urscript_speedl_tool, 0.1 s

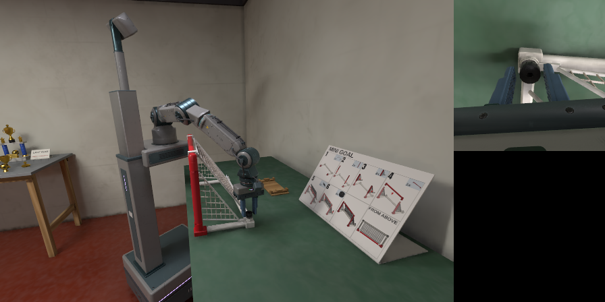R 69 432 719, 0 100 0, -94 0 -35, 37. Base. Camera 492, -1 24 97, 100 4 0

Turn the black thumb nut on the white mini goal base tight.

speedl(in_tool([0.000, 0.000, 0.000, 0.00, 0.00, 0.00]), a=5)
rq_move(255)
set_base([0.000, 0.000, 0.00])
